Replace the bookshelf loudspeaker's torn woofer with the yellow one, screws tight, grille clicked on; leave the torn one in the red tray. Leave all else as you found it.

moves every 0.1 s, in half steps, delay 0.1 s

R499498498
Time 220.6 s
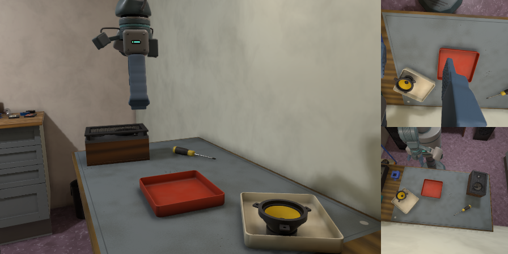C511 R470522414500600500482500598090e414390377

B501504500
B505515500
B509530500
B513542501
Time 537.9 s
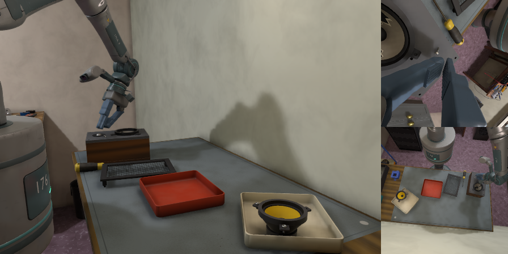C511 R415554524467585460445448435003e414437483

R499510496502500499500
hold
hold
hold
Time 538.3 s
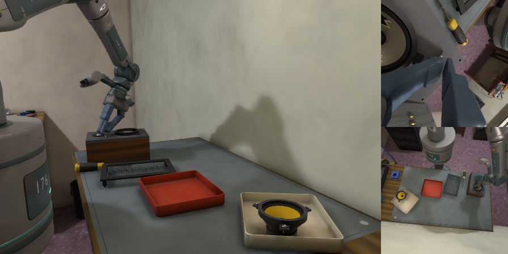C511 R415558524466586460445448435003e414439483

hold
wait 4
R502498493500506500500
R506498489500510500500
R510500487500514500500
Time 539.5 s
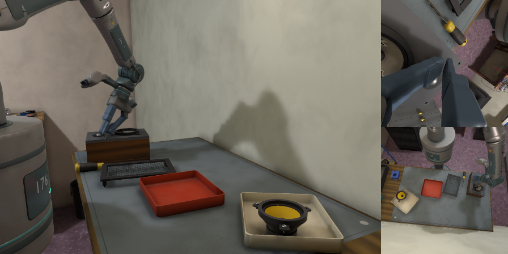C511 R418558522462585464438448442003e418437481

R499504496
R499502498
hold
hold
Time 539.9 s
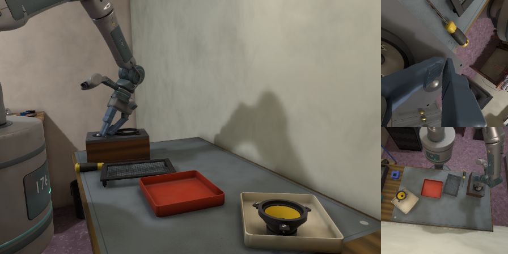C511 R418560522462586465437449442003e418438481

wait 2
R499498496
R499500496
hold
R497502499
hold
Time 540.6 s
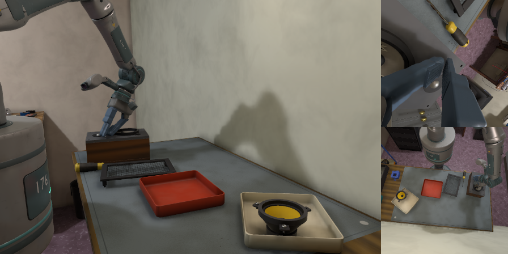C511 R418560522462586465437448442003e418438482

R499502498
hold
R499500496
R499498496
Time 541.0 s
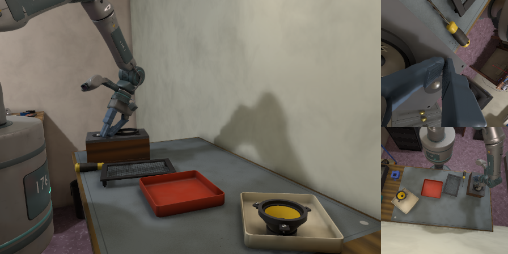C511 R418561522462586465437448442003e418439482

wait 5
R497496499
R499496498500498500500
R499496498500490500500
R499496496500480500500
R499496496499472498500
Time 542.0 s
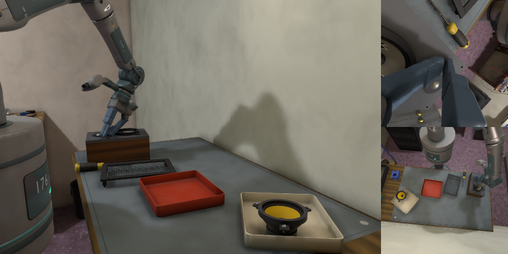C511 R418561522463586464439448440003e418439482

R501498497499470498500
R501498497500468500500
R503496497500468500500
R501496497500468500500
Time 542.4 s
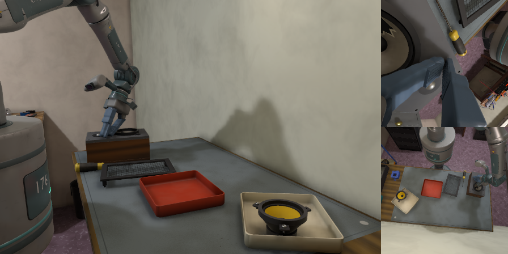C511 R419561522473586456456448427003e414441484

R500498496500468500500
R501498497502470499500
R501498497502470499500
R501496497499468498500
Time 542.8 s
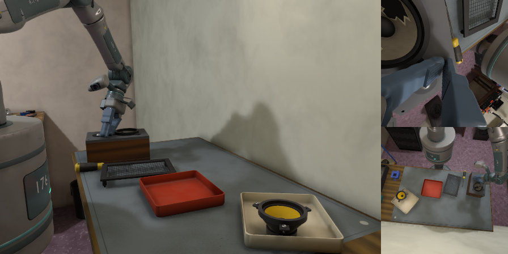C511 R420561522484586451474449418003e411441486

R501498497499468498500
R502498499500468500500
R502498499500468500500
R499498498500468500500
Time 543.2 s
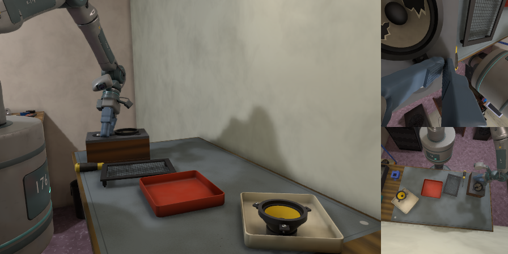C511 R420561522497585448495448415003e406442487

R499496498502470499500
R501496497502470499500
R501496497499470498500
R502498499499472498500
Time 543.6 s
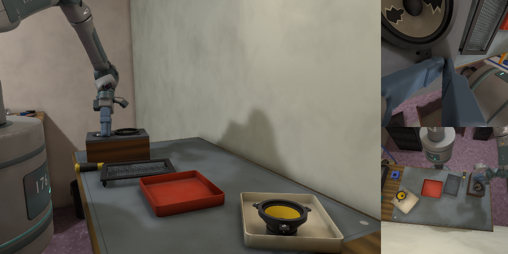C511 R421561522509586449515449416003e402440487

R500498500500476500500
R499498498500486500500
hold
hold
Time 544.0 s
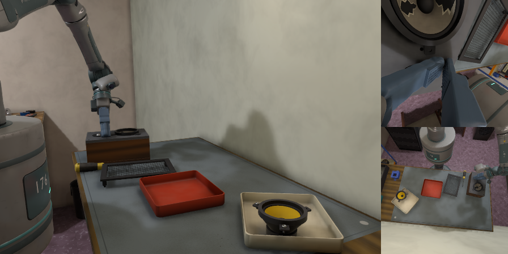C511 R421561522517585451527448419003e399439487

hold
R499496498500490500500
R499496498500478500500
R499496498502472499500
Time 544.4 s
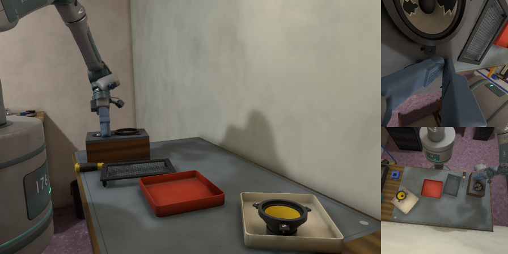C511 R421561522519585451531448421003e399439487

R499498498502468499500
R500498500500466500500
R502498499500466500500
R502498499500466500500
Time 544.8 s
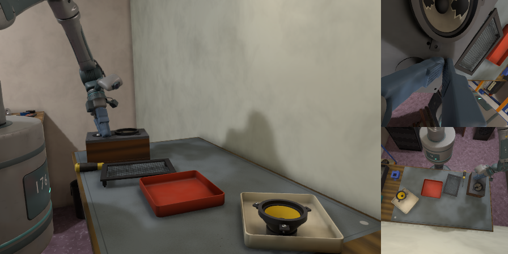C511 R421561522530586458550448430003e395436486

R501496497500468500500
R503496497502468499500
R504496499502466499500
R502496499500466500500
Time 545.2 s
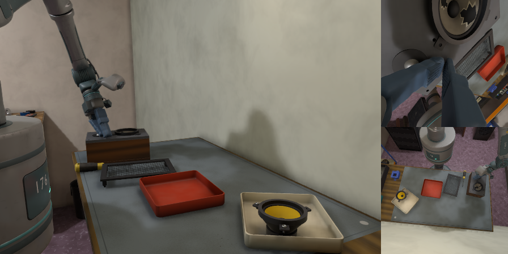C511 R422561522538586465564448443003e392433484

R502496499500468500500
R504498499500468500500
R504498499502468499500
R502498499502466499500
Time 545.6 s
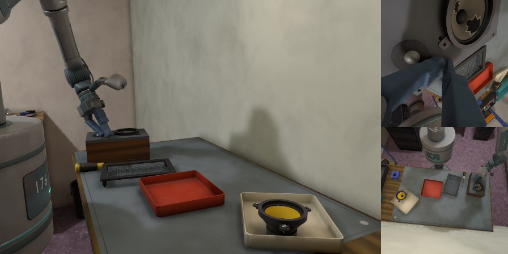C511 R423561523546586477577448463003e390429482

R501498497500466500500
R502498499500468500500
R503496501502468499500
R503498501502466499500
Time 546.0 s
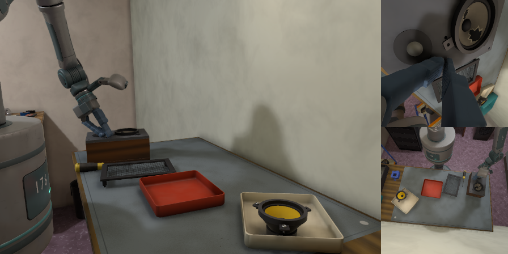C511 R424561523551586490584448484003e388425480

R502498499500468500500
R502496499500476500500
R502498499500484500500
R499498498500498500500
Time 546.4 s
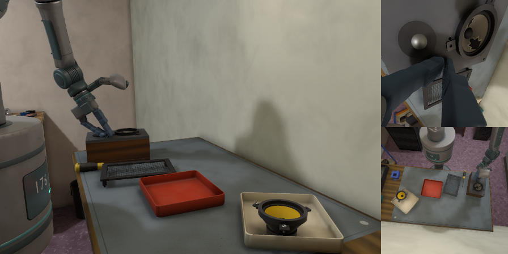C511 R425561524552586501586448502003e388423478

R499498498502510499500
R499498498502514499500
R499496496500514500500
R499496496
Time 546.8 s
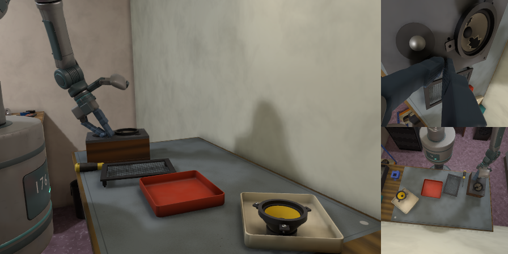C511 R425561523552586498586448497003e389423478

hold
hold
hold
R499494496
R499490496
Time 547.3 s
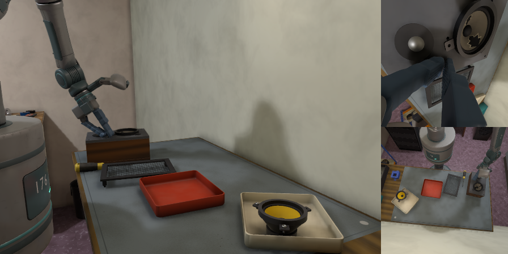C511 R425561523552586497585448495003e389423478

R499486496
R499484496
R498482490
R498480484
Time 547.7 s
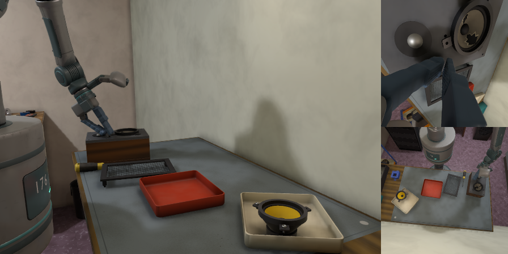C511 R425558523552586497585448495003e389422477

R497482482
R498486484
R499490492
hold
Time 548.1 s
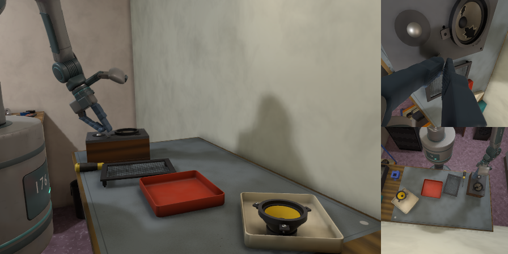C511 R424555520552586497585448495003e388418474

R499498496
hold
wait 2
R497492499507502497517
R497488499517504495500
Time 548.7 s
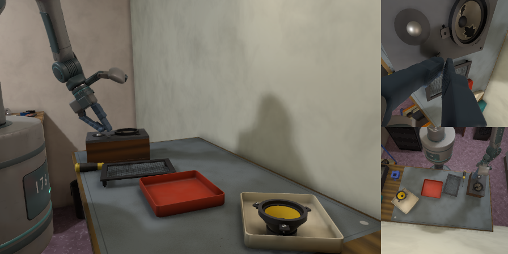C511 R424555520552586497585448495003e388418474

R497484497523506493500
R499482496525506492500
R499482498528506493500
R497482499529506493500
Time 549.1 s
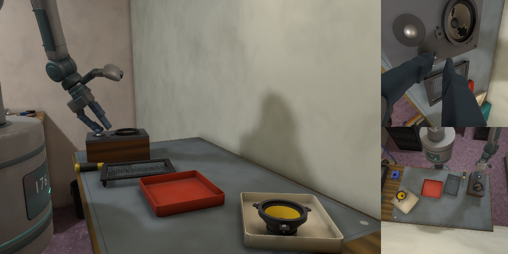C511 R424553520555583506583446485020e387415471

R497484499530506490500
R497488499530508490500
R497490499531508492500
R497490499533508491500
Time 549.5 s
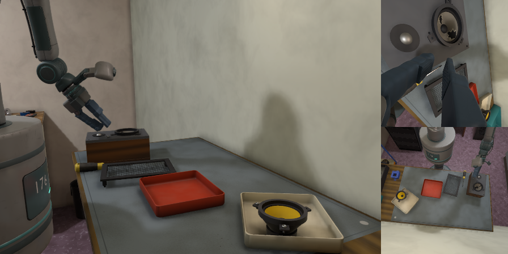C511 R424550520561576523578447467020e384413470

R499490496537508490500
R499490496541508488500
R497490497544510487500
R497492497546510486500
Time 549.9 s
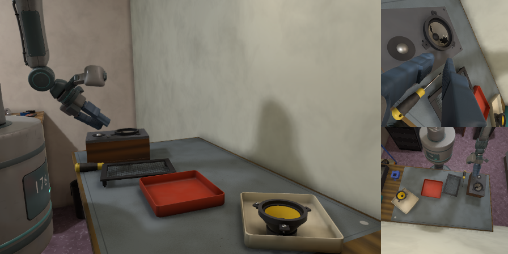C511 R424548520568563538572453449020e380416472

R497492497550510485500
R498492494554512485500
R495496493556512484500
R497498493554512483500
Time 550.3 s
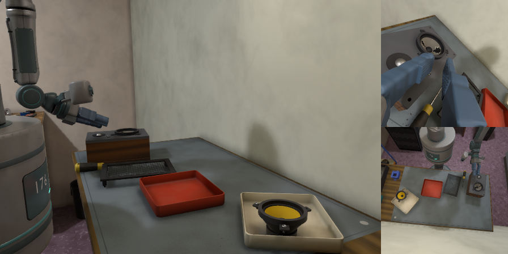C511 R423547520577538551563470428020e373428481

R497506493546510486500
R497512493539508489500
R500516494527506492500
R500520496517504493500
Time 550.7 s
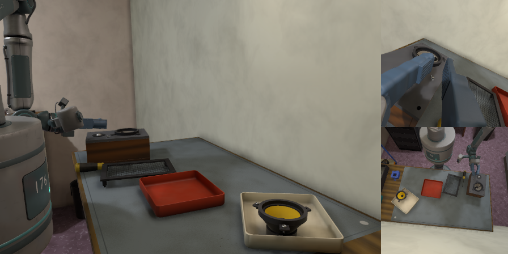C511 R422548519583511554555492417020e366447489

R499520496
R499516498
R499508498500500500500
hold
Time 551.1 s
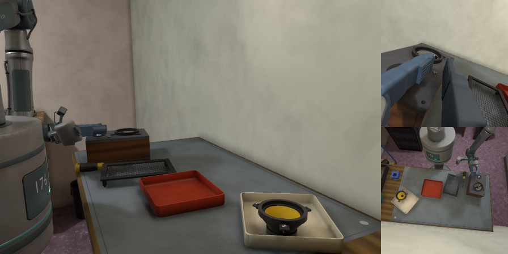C511 R422553518585505553553497415020e365456492

hold
hold
hold
R504498500500500500495
R509498505500498500500
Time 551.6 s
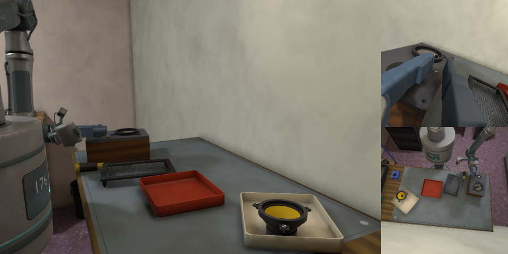C511 R422553518585505553553497415020e365456492

R512500508500496500500
R513500510500496500500
R514500509500496500500
R512500508
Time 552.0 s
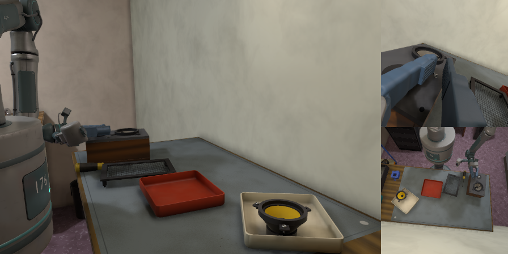C511 R425554521583505555555497417015e368457493

R509504505501498502500
R503506503
R500506500
R499504498
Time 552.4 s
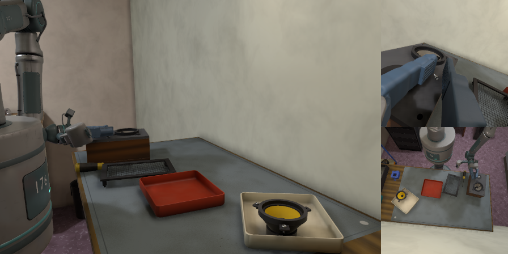C511 R427555522583506556556497417015e371458494

hold
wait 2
R499498498
R499500498
hold
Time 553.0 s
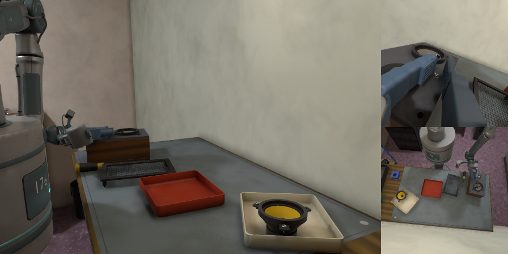C511 R427556522582506556556497417015e371459494

R499500498
R499502498
R499502498
R499502498
